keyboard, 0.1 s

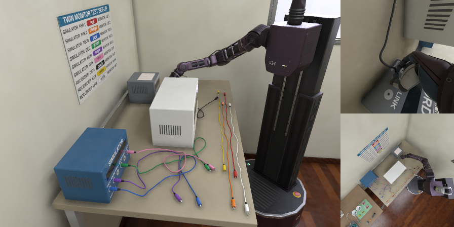R -76 619 1372, -73 64 23, -14 19 -97, 0, tips 16 30 90, 16 46 91, 6 38 52, -8 34 48, -18 34 43. Base. Camera 666, -2 49 87, 100 4 0

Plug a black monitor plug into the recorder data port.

> d1 f1
